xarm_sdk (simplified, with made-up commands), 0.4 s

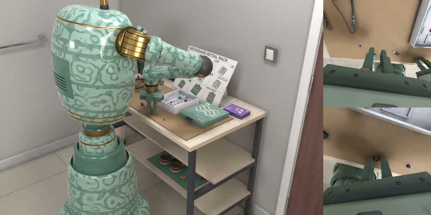R 284 -60 22, 0 -1 -100, 53 -85 1, 17. L 375 161 150, 1 1 -100, -14 -99 -1, 17. Base. Camera -641 -1323 844, 55 70 -45, 79 -62 -1
right.set_servo_cartesian([284.0, -60.1, 21.8, 179.6, 0.2, 31.9])
right.set_gripper_position(130)
left.set_servo_cartesian([374.6, 161.2, 149.8, -179.6, -0.6, -7.9])
left.set_gripper_position(130)
base.move(0.0, 0.0, 0.0)

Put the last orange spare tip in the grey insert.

right.set_servo_cartesian([283.8, -60.5, 22.0, 179.6, 0.3, 31.9])
right.set_gripper_position(84)
left.set_servo_cartesian([374.7, 161.1, 149.8, -179.6, -0.6, -7.9])
